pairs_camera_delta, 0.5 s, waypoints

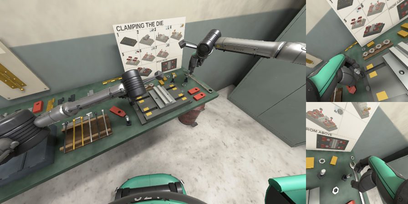R 228 -190 612, -1 64 76, 24 -74 63, 30, tips 15 24 124, 23 69 125, 7 69 125, -10 40 66, -22 39 60. L -102 -13 490, -3 58 81, 55 69 -47, 0, tips 16 -38 124, 23 -58 125, 6 -45 123, -10 -43 56, -22 -41 51. Base. Camera 427, 1 -65 -76

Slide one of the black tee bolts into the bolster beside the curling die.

R: position x=-1 y=+1 z=+0 grip=-1 thumb thumb_x=+0 thumb_y=+0 thumb_z=+0 index index_x=+0 index_y=-1 index_z=+0 middle middle_x=+0 middle_y=-1 middle_z=+0 ring ring_x=+0 ring_y=+0 ring_z=+0 little little_x=+1 little_y=+0 little_z=+0 | L: position x=-2 y=-1 z=-2 rotation rx=-0.2 ry=+13.3 rz=+1.3 thumb thumb_x=+1 thumb_y=-9 thumb_z=-3 index index_x=-2 index_y=+8 index_z=-3 middle middle_x=+0 middle_y=+1 middle_z=-1 ring ring_x=+0 ring_y=+0 ring_z=+0 little little_x=+0 little_y=+0 little_z=+0 | base forward=+0 left=+0 turn_left=+0.0
